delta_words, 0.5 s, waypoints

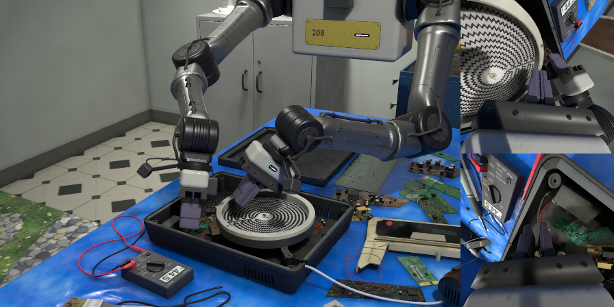R -97 507 891, -12 91 -40, -13 39 91, 13. L 9 456 896, -65 75 -11, -75 -66 -10, 0. Camera 566, -1 38 93, 100 3 0

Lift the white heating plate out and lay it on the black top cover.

R right 6 up 21 away 11 tipaway 2 ccw 4 open 27 L right 50 up 3 near 14 tipnear 3 cw 15 tipright 16 open 40
